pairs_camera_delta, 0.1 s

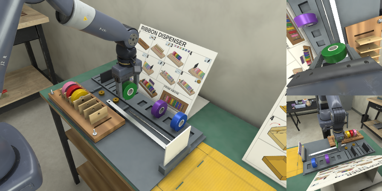R -60 -22 863, -1 79 61, -72 42 -55, 73. Base. Camera 637, 1 -79 -61

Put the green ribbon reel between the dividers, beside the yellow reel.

position x=-50 y=-8 z=-9 rotation rx=+0.0 ry=-0.2 rz=+0.2 grip=-9 | base forward=+0 left=+0 turn_left=+0.0
